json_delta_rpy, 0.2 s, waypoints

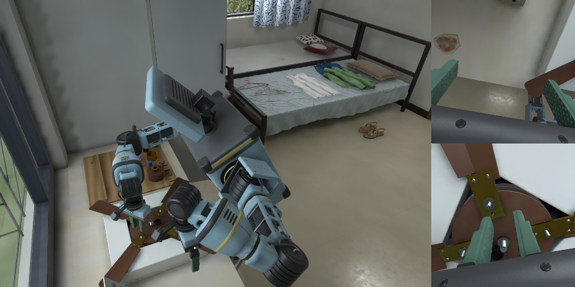R 444 94 126, 1 -1 -100, 67 -74 1, 27. L 333 400 305, 0 0 -100, 0 -100 0, 110. Base. Camera 479 947 1089, -32 -75 -58, -92 39 0

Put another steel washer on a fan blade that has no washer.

{"right": {"position": {"x": 3.0, "y": -55.2, "z": 13.8}, "rotation": {"roll": 0.0, "pitch": 0.0, "yaw": -6.9}}, "left": {"position": {"x": 0.0, "y": -0.6, "z": 0.2}}, "base": {"forward": -0.1, "left": 0.0, "turn_left": 0.0}}
